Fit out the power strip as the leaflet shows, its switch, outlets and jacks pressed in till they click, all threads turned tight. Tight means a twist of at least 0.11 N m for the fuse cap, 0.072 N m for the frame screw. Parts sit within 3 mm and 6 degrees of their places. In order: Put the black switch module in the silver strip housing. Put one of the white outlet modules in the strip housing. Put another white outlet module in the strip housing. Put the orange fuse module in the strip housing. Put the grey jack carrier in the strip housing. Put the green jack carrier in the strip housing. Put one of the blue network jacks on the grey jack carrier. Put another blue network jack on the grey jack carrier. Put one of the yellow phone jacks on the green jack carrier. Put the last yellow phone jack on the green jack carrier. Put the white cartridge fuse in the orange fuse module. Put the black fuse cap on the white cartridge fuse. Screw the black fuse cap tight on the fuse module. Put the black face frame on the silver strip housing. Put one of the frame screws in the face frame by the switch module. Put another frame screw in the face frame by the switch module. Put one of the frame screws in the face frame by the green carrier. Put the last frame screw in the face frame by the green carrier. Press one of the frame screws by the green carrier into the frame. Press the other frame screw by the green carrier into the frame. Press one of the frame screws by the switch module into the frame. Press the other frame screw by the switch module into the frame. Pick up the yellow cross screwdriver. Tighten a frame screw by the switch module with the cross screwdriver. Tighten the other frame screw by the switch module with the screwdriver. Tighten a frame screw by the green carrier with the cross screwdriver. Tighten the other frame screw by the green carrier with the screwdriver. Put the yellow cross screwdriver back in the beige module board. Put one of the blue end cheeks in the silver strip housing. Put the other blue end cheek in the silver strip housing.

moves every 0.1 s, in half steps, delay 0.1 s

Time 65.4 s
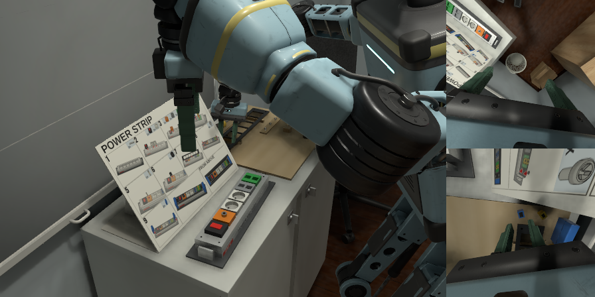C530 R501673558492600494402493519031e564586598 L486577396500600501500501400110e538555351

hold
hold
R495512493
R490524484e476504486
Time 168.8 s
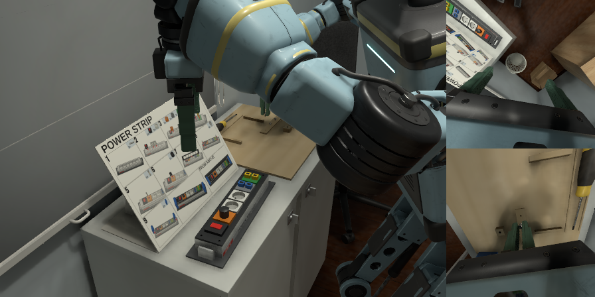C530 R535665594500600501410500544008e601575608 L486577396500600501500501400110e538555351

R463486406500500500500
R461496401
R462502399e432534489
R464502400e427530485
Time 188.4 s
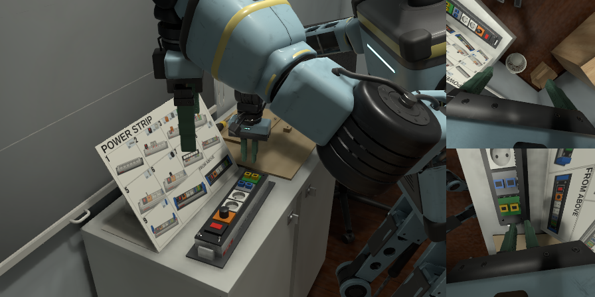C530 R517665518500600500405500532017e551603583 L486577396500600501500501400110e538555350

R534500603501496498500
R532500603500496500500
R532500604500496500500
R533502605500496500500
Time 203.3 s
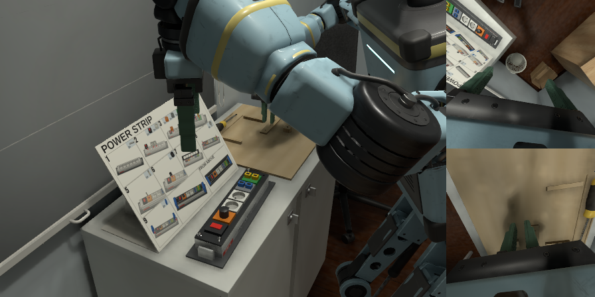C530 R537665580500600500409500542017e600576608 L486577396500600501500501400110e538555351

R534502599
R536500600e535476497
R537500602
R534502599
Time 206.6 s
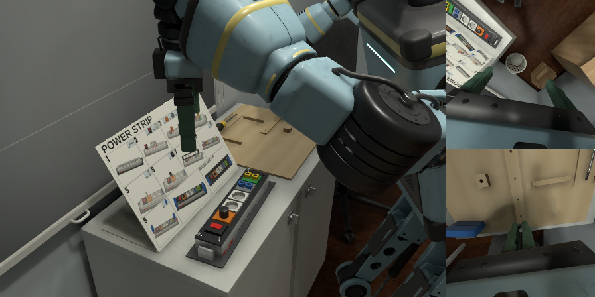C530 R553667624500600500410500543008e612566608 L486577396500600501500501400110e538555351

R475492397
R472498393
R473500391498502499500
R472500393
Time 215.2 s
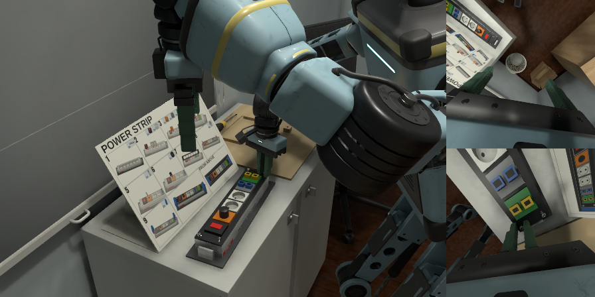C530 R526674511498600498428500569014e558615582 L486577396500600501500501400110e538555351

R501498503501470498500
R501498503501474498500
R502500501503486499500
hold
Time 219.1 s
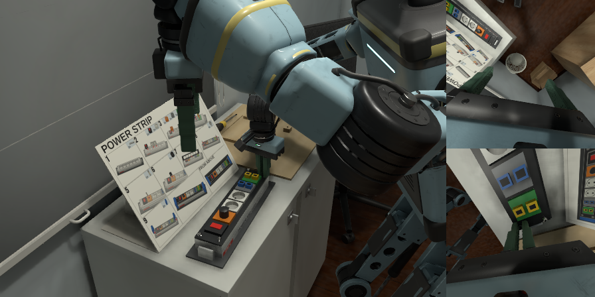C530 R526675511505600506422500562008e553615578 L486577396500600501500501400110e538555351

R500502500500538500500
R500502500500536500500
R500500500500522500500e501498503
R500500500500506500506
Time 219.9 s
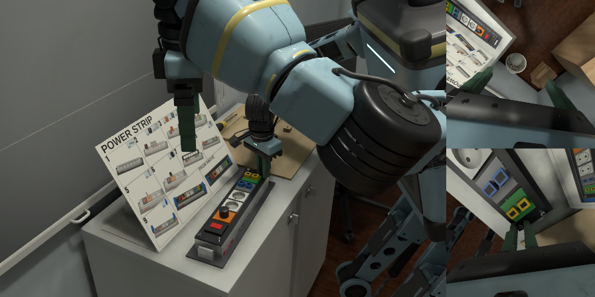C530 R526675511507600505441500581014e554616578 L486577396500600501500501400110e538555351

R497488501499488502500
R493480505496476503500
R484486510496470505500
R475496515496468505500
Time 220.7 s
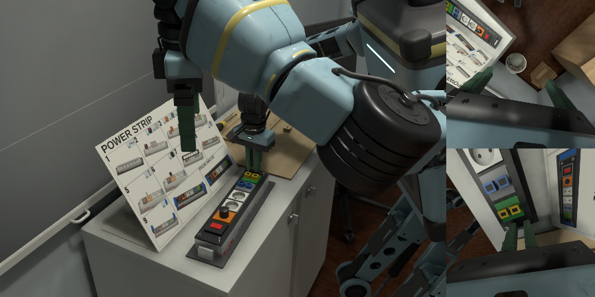C530 R519672515502600502416500554014e554611581 L485577396500600501500501400110e538555351

R487500509497486501500
R491500505499492502500
R495500502499494502500
R497500501
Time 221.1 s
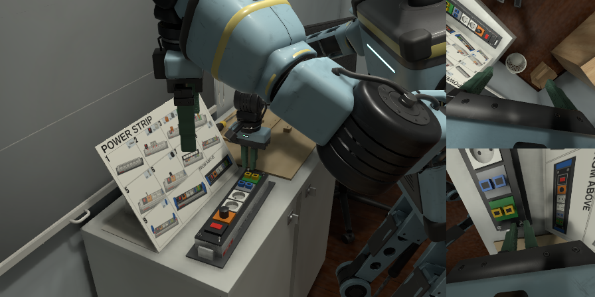C530 R516672517500600500411500545014e554610582 L486577396500600501500501400110e538555351

hold
hold
hold
R500502500500496500500
R498504499500492500500
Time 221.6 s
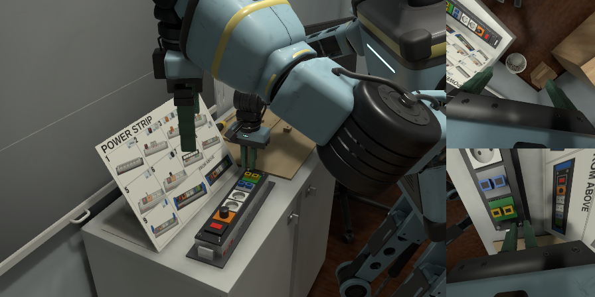C530 R516672517500600500410500544014e554610582 L486577396500600501500501400110e538555351

R498510499
R500512500
hold
R500502500
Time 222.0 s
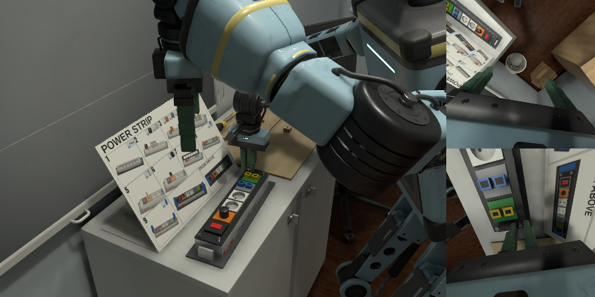C530 R515674517500600500409500541014e554610582 L486577396500600501500501400110e538555351

R500500500500500500497
hold
R500500500500500500497
hold
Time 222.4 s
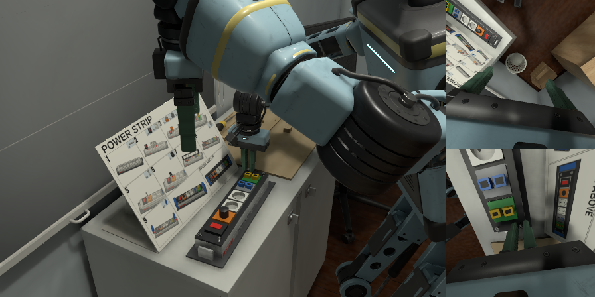C530 R515674517500600500409500541009e554610582 L486577396500600501500501400110e538555351

R500500500500500500497
hold
hold
R499500497
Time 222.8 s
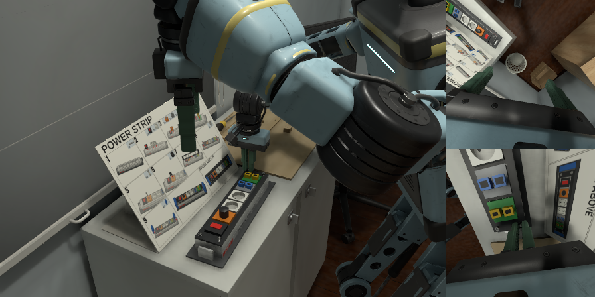C530 R515674517500600500409500541008e554610582 L486577396500600501500501400110e538555351

R497498496
R496498494
hold
R498500495
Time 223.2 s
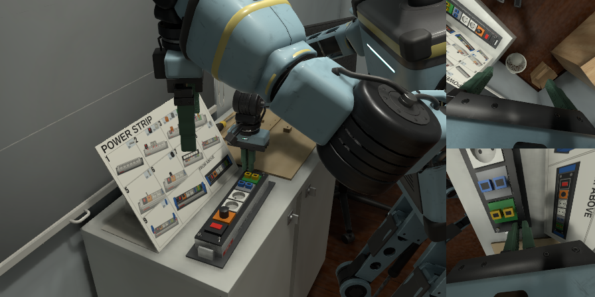C530 R515674516500600500409500541008e554610582 L486577396500600501500501400110e538555351

R499500497
R502500501
hold
R501502503
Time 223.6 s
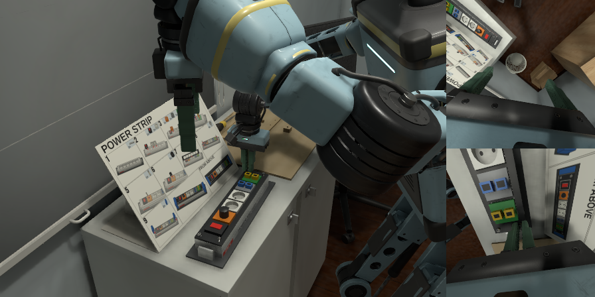C530 R515674516500600500409500541008e554611581 L486577396500600501500501400110e538555351

hold
hold
hold
hold
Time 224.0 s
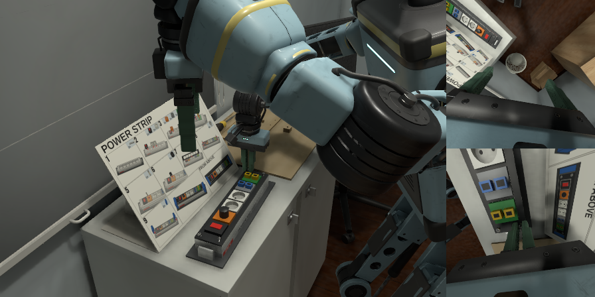C530 R515674516500600500409500541008e554611582 L486577396500600501500501400110e538555351

hold
hold
hold
R502500501
hold
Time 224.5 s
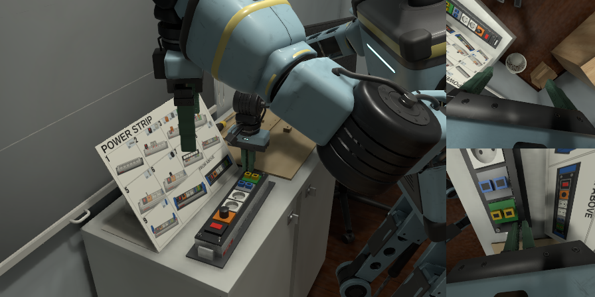C530 R515674516500600500409500541008e554611582 L486577396500600501500501400110e538555351

hold
R501502503
R501504503
R501506503
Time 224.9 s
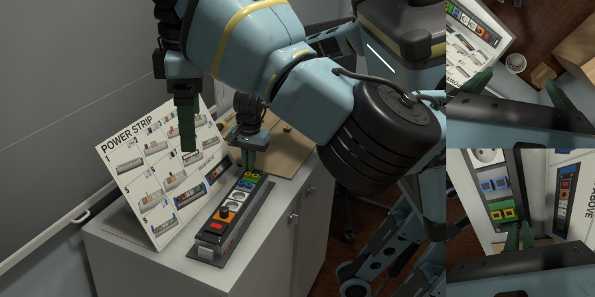C530 R515674516500600499409500541008e554611582 L486577396500600501500501400110e538555351

R501506503
hold
hold
R501504503503514499500
R501504503503528499500
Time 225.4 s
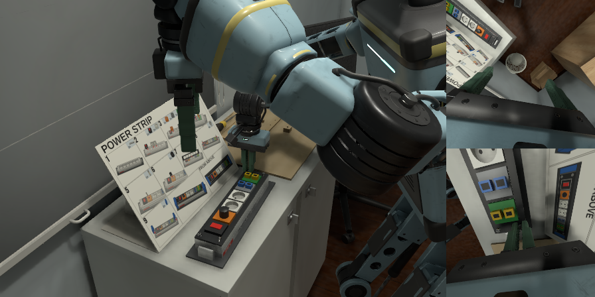C530 R515674516500600500409500542008e554611582 L486577396500600501500501400110e538555351

R501504503500534500500
R501504503500532500500
R501502503500522500500
R501500503501508498506
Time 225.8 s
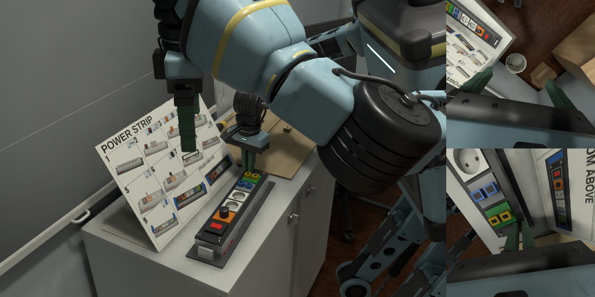C530 R515674516500600500421500562008e555612581 L486577396500600501500501400110e538555351

hold
hold
hold
R501496498
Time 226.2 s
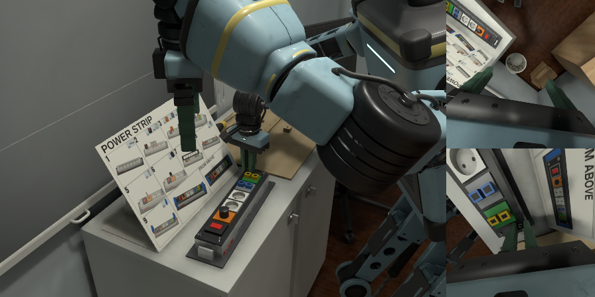C530 R515674517500600500422500563014e555612581 L486577396500600501500501400110e538555351

R501478498
R499460497
R496454489500498500500
R491460473
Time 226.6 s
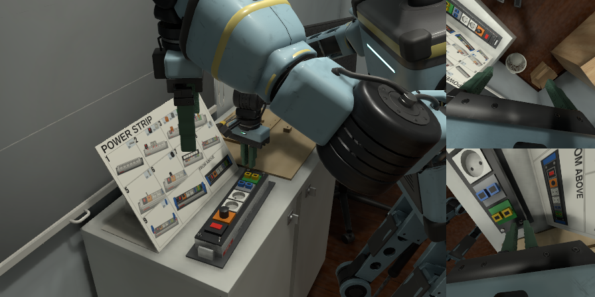C530 R515668516500600500422500563014e554611582 L486577396500600501500501400110e538555351

R481476442500498500500
R472490415
R470498401500498500500
R468500396500496500500e441510407
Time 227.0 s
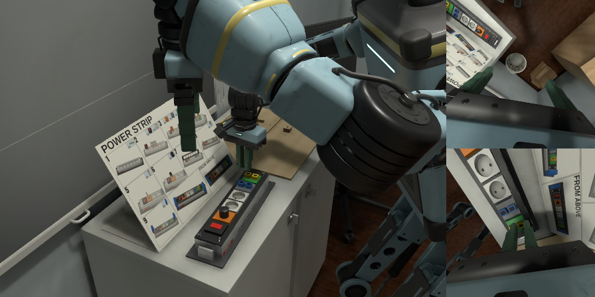C530 R511664502500600500421500562014e546612573 L486577396500600500500500400110e538555351

R468500396
R469500394502498501500
R469500394501496503500
R467500395499496502500
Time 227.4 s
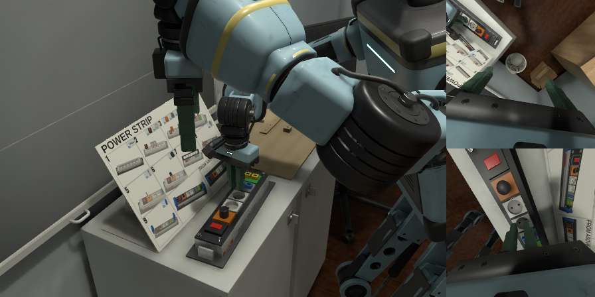C530 R504664479500600501420500560014e534614551 L486577396500600500500500400110e538555351

R468500396
R468500396499498502503
R470502401499496502500
R472508411
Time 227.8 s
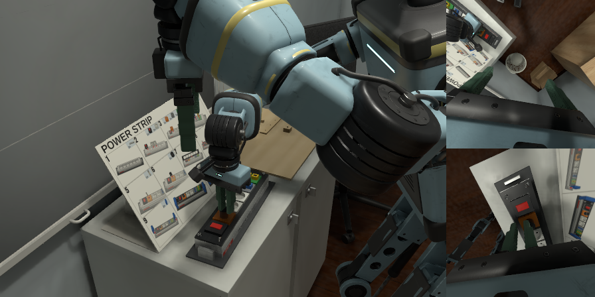C530 R497664456500600501419500558014e529612527 L486577396500600500500500400110e538555351

R481522439500498500500
R491532473
R496528494
R498518499
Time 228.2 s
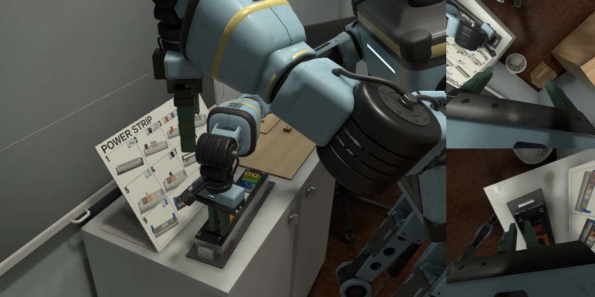C530 R493669444501600501418500557017e529610511 L486577396500600501500501400110e538555351

R500510500
R500506500
hold
hold
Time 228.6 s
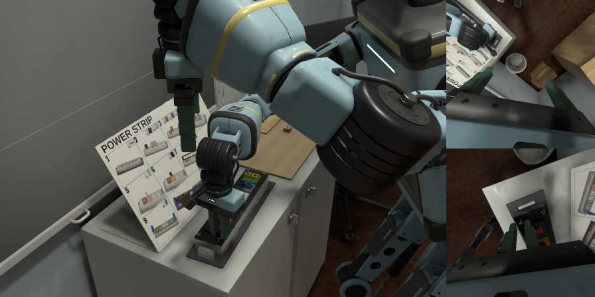C530 R493671444500600501418500557017e530611511 L486577396500600501500501400110e538555351

hold
R497506496497498501500
R495512496497496501500
R497514496
R498514499
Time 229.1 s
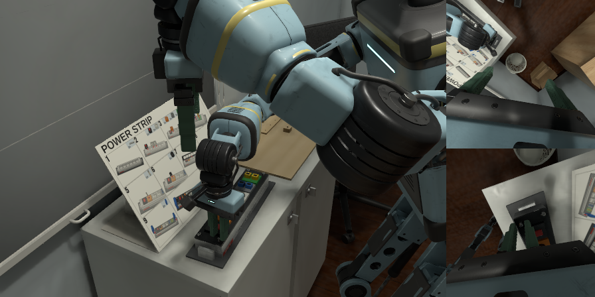C530 R493672444500600500417500556017e530612511 L486577396500600501500501400110e538555351

hold
hold
R501500498500500500497
R501500498500500500496
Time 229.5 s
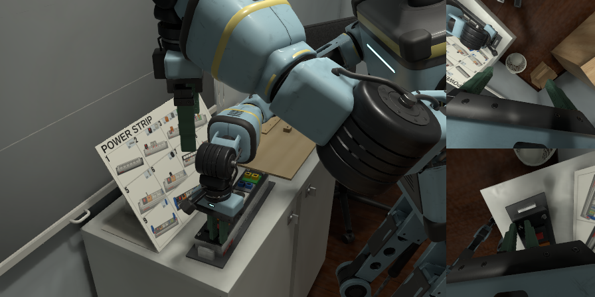C530 R493674444500600500417500556017e530612510 L486577396500600501500501400110e538555351

R500500500500500500497
hold
R500500500500500500497
hold
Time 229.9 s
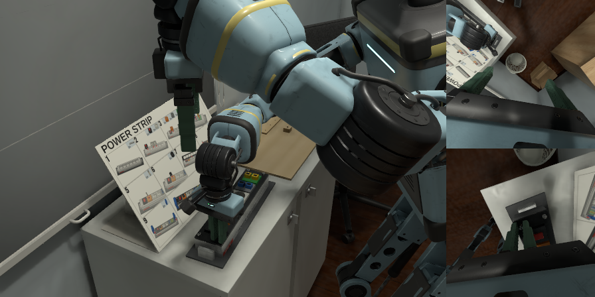C530 R493674444500600500417500556011e530612510 L486577396500600501500501400110e538555351

hold
hold
R497498496
hold
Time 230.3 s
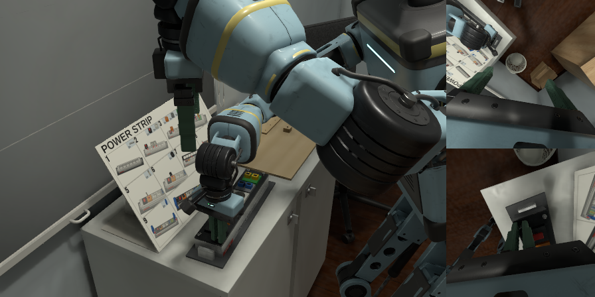C530 R493674444500600500417500556008e530612510 L486577396500600501500501400110e538555351

R497498496
R497500496
R499500497
R502500501
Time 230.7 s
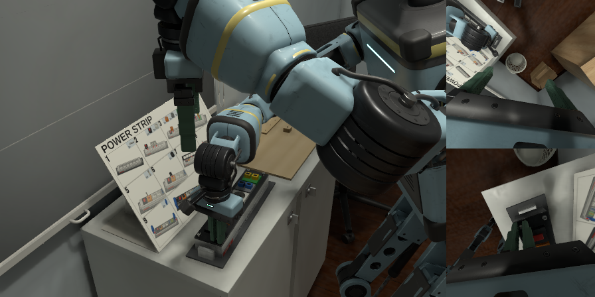C530 R492674443500600500417500556008e530612509 L486577396500600501500501400110e538555351

hold
hold
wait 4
R500500500505500498500
R500500500510500494500
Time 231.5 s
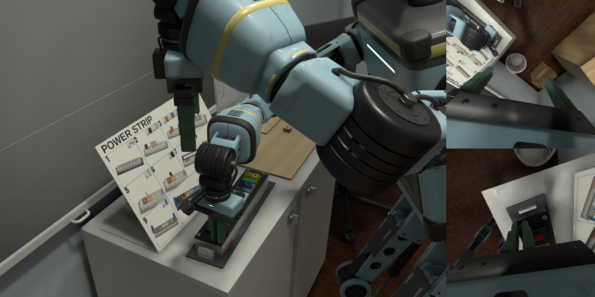C530 R492674443500600500417500556008e530612509 L486577396500600501500501400110e538555351

R500500500
hold
R499502502
R500504500
